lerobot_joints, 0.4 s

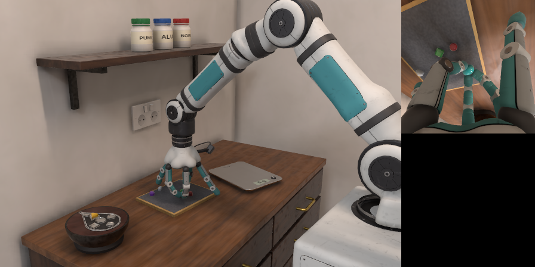R joints 0 36 95 0 49 -108, 630 -3 46, 0 0 -100, -30 95 0, 15, tips 0 -15 146, 96 -31 142, 9 13 146, -9 13 146, -100 -32 139. Torso joints 623. Base. Camera -102 784 540, 62 -73 -28, -77 -64 -1
{"j1.pos": 0.3, "j2.pos": 35.6, "j3.pos": 95.5, "j4.pos": -0.2, "j5.pos": 48.8, "j6.pos": -107.8, "grip.pos": 9, "thumb_x.pos": 0.0, "thumb_y.pos": -15.1, "thumb_z.pos": 146.5, "index_x.pos": 96.4, "index_y.pos": -31.4, "index_z.pos": 142.3, "middle_x.pos": 8.9, "middle_y.pos": 13.0, "middle_z.pos": 146.1, "ring_x.pos": -8.8, "ring_y.pos": 12.6, "ring_z.pos": 146.1, "little_x.pos": -99.9, "little_y.pos": -32.3, "little_z.pos": 139.0, "t1.pos": 623.1, "forward.pos": 0.0, "left.pos": 0.0, "turn_left.pos": 0.0}

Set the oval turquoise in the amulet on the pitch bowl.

{"j1.pos": 0.3, "j2.pos": 35.4, "j3.pos": 95.4, "j4.pos": -0.2, "j5.pos": 49.1, "j6.pos": -107.9, "grip.pos": 0, "thumb_x.pos": 0.0, "thumb_y.pos": -8.9, "thumb_z.pos": 143.5, "index_x.pos": 100.2, "index_y.pos": -32.7, "index_z.pos": 139.3, "middle_x.pos": 6.4, "middle_y.pos": 8.6, "middle_z.pos": 143.8, "ring_x.pos": -5.9, "ring_y.pos": 8.7, "ring_z.pos": 144.0, "little_x.pos": -90.0, "little_y.pos": -29.0, "little_z.pos": 144.5, "t1.pos": 623.1, "forward.pos": 0.1, "left.pos": 0.1, "turn_left.pos": 0.0}
